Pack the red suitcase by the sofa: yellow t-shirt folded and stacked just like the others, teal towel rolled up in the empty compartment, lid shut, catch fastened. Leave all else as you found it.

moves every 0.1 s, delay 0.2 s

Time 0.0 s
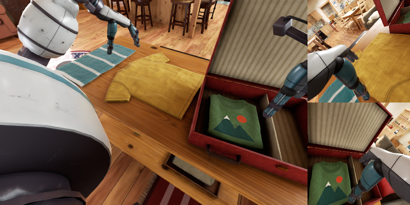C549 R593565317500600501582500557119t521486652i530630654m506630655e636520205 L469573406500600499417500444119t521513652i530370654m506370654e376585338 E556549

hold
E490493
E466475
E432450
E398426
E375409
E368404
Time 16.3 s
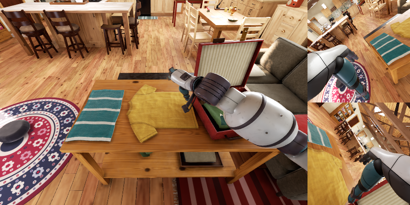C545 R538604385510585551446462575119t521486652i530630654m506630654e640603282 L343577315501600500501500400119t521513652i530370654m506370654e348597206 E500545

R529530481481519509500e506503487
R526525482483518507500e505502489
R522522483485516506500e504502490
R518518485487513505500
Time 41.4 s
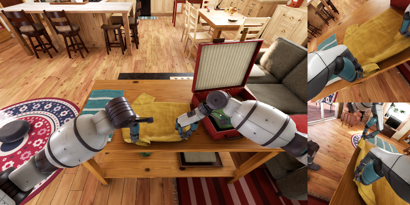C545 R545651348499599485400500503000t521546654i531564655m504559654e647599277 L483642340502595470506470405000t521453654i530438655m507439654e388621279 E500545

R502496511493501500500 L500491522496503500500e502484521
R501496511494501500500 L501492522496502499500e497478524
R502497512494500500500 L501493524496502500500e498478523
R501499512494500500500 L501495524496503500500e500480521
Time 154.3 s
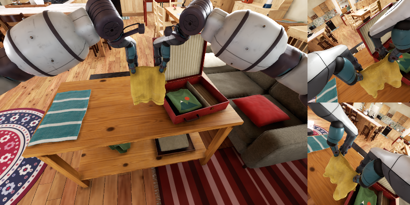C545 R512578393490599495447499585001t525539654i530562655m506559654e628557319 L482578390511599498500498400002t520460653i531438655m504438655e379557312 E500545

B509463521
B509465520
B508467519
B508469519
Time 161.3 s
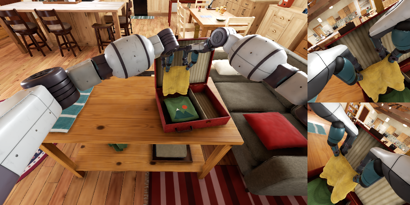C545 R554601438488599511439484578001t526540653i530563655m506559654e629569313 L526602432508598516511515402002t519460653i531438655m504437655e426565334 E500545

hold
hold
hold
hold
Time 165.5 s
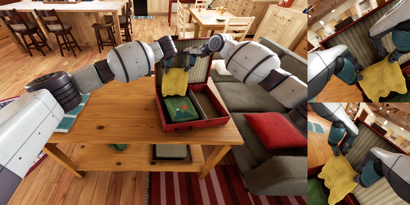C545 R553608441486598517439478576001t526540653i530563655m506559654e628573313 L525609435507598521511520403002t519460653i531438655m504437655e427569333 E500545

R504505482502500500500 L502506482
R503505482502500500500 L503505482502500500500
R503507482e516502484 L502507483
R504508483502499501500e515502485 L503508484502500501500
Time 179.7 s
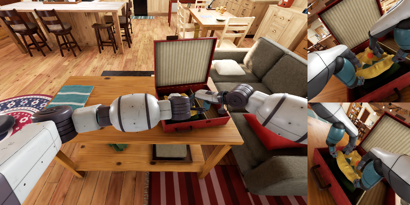C545 R565639384487598512439483577034t521531653i530585654m506585654e661578271 L536640378508598516511515402036t521470653i530414654m506414654e420594322 E500545

R500494500492500499500 L500494500492500499500
R500494501492500498500 L501494500492500499500
R500494501492500498500 L500494500492500498500
R500494501492500498500 L500493501493500498500e499494503
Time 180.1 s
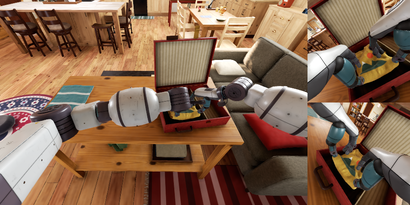C545 R565637384489599502438491578034t521531653i530585654m506585654e659577274 L536638378509599506511505401036t521470653i530414654m506414654e420593323 E500545

R500494501493500499500 L499494501493500498500
R499493501494500499500 L500493501494500499500
R500494501495500499500 L500495500494500499500
R500496501495500499500 L500496500495500499500
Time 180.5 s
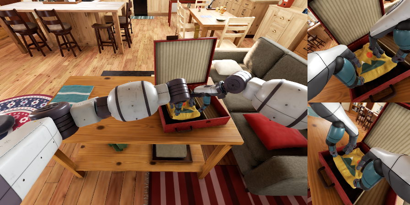C545 R565634383491599492438501579034t521531653i530585654m506585654e657576278 L536635378512599496511495401036t521470653i530414654m506414654e420591324 E500545

R500497501 L499497501
R499498501498500499500 L500498501498500500500
hold
R500499500499500500500
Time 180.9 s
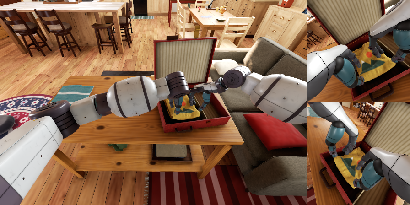C545 R565633383492599485438507578034t521531653i530585654m506585654e655576282 L536633377513599490511488401036t521470653i530414654m506414654e421590324 E500545

R501500500
hold
hold
R501496499501502499500 L494495499501501501500
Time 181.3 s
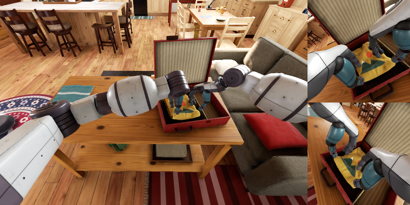C545 R565632384493598484438508578034t521531653i530585654m506585654e655576282 L536633377513599489511487401036t521470653i530414654m506414654e421590324 E500545

R503490497502504498500 L488489498501501502500
R506483494503507496500 L479482497501501503500
R508479492504508494500 L474478495502502505500e480483501
R510477491504510493500 L467475495502502506500e475479500
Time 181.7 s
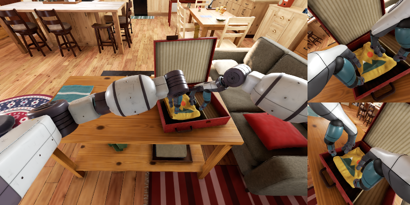C545 R566630383494599486441508581034t521531653i530585654m506585654e657574280 L533631377511599489510488401036t521470653i530414654m506414654e418588324 E500545

R511478491505511493500 L462476496502502507500e471479498
R512482492504511495500 L457481498502502505500e466484493
R513486492503509497500e509488489 L455486498502503504500e461487488
R514488493502507499500 L453488499e458489483
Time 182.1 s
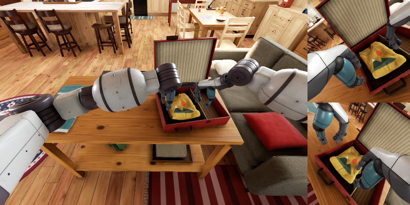C545 R571621380501600493454507589034t521531653i530585654m506585654e661569276 L519621376503600493508492401036t521470653i530414654m506414654e406581323 E500545

R514489493502506499500 L452488500501502501500e458489480
R513492493501506500500 L452491499501502500500e457490477
R513492494501506500500 L452492499502502500500e457490475
R513492494501505501500 L452492500e459490473
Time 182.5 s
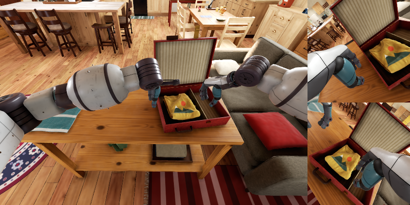C545 R576617377502600496464505593034t521531653i530585654m506585654e665565271 L500617375500600495505495400036t521470653i530414654m506414654e389577315 E500545

R513494494502505501500 L452493500501501500500e460490472
R514495495502505500500 L452494500502502500500e461490469
R513497494501506500500 L452497499e462490468
R511496496501505500500 L456497500501501501500e467489470
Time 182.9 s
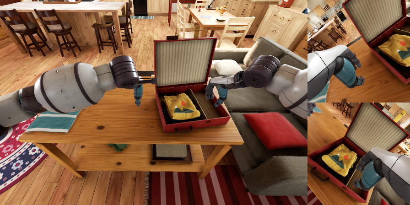C545 R581614375501600498471502596034t521531653i530585654m506585654e668562265 L481613375501600498503498400036t521470653i530414654m506414654e373573303 E500545

R509499497501504501500 L463498500501501500500
R507500498 L474500500501501500500
R505500499500502500500 L482501500
R502500500 L491501500
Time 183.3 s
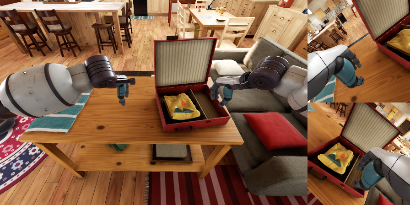C545 R586613374500600500477500597034t521531653i530585654m506585654e670560262 L465613375500600500501500400036t521470653i530414654m506414654e362569293 E500545

hold
hold
R500500500 L501499500
hold
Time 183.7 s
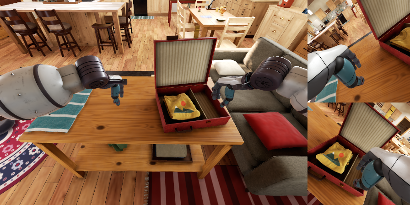C545 R587613373500600500478500598034t521531653i530585654m506585654e670560262 L461613375500600500501500400036t521470653i530414654m506414654e360569291 E500545

hold
hold
B500501500
B500503500
B501505500
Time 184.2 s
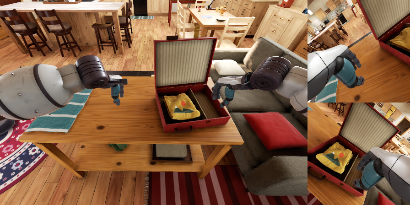C545 R587613373500600500478500598034t521531653i530585654m506585654e669560262 L461613375500600500501500400036t521470653i530414654m506414654e360569291 E500545

B501508500
B501511500
B501514500
B502516500
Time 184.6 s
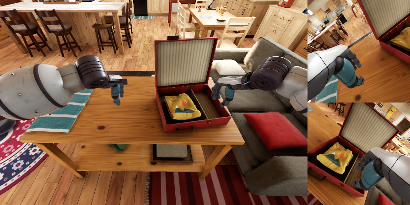C545 R587613373500600500478500598034t521531653i530585654m506585654e669560262 L461613375500600500501500400036t521470653i530414654m506414654e359569291 E500545

B502518500
B502520501
B502522501
B503524500
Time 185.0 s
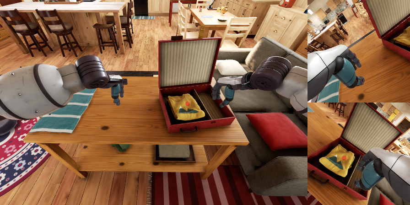C545 R587613373500600500478500598034t521531653i530585654m506585654e668560262 L461613375500600500501500400036t521470653i530414654m506414654e359569291 E500545

B503526500
B503528500
B503530501
B503532500
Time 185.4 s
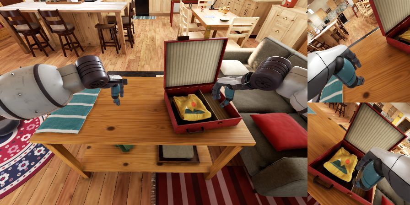C545 R587613373500600500478500598034t521531653i530585654m506585654e668560262 L461613375500600500501500400036t521470653i530414654m506414654e359569291 E500545

B503534500
B504536500
B504537501
B504538501
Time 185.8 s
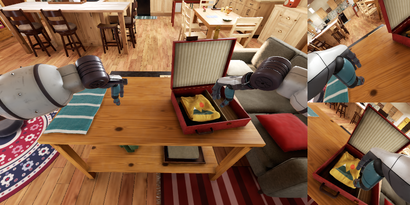C545 R587613373500600500478500598034t521531653i530585654m506585654e667560262 L461613375500600500501500400036t521470653i530414654m506414654e358569291 E500545

B504539500
B504540500
B504541500
B504542501
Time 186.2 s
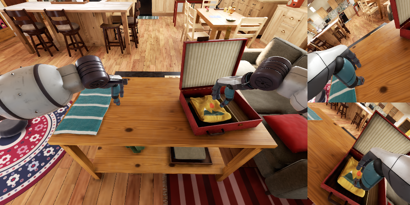C545 R587613373500600500478500598034t521531653i530585654m506585654e669560262 L461613375500600500501500400036t521470653i530414654m506414654e360569291 E500545

B505543501
B505544501
B505544500
B504544500
